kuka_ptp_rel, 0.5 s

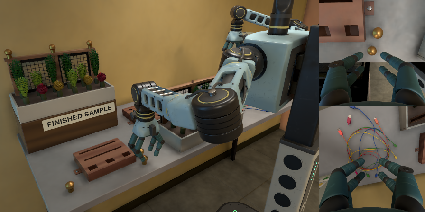R joints 108 81 -86 124 105 -106 -21, 362 -319 249, -1 1 -100, 42 91 0, 30, tips 19 -23 131, 19 23 131, -19 23 131, -19 -24 131. L joints 100 117 -115 134 -104 82 -82, 266 420 57, 0 0 -100, -20 -98 0, 37, tips 19 26 132, 19 -26 131, -19 -26 131, -19 26 131. Torso joints 668. Base. Camera -248 900 552, 63 -66 -41, -73 -69 0

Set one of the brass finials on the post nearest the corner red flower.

R: PTP_REL {A1 0.02, A2 0.08, A3 0.02, A4 0.08, A5 0.02, A6 -0.01, A7 0.00}
R: GRIP(30.0)
L: PTP_REL {A1 -2.28, A2 -1.40, A3 -3.27, A4 -1.51, A5 -2.76, A6 -5.45, A7 0.75}
L: GRIP(36.7)
